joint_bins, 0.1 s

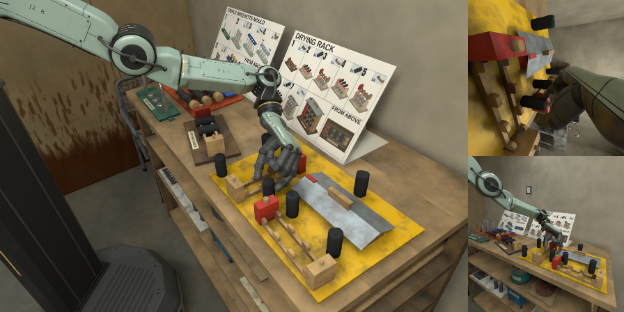R joints -26 45 27 -55 -86 50, 680 85 78, -34 -63 -70, 88 -47 0, 29, tips 19 23 149, 20 89 150, 8 53 89, -14 49 79. Torso joints 760. Base. Camera 807 -545 656, -25 75 -61, 96 25 -9

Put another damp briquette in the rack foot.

128 128 129 128 128 128 63 128 129 128 128 128 128 128 128 128 128 128 128 128 128 128 128
